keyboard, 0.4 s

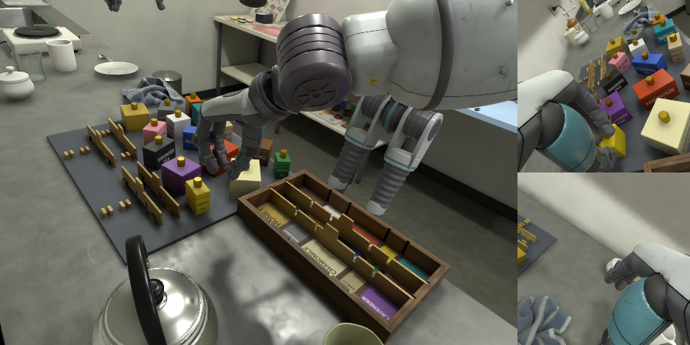R -342 177 1085, 0 100 0, -76 0 -64, 119, tips 21 -14 152, 30 130 154, 6 130 155. L -26 317 476, -8 100 4, 81 9 -58, 14, tips 21 -41 153, 34 -75 155, 9 -75 155. Base. Camera 1339, 6 56 82, 99 -10 0

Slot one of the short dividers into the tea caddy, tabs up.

L> a35 w6 q16 x1
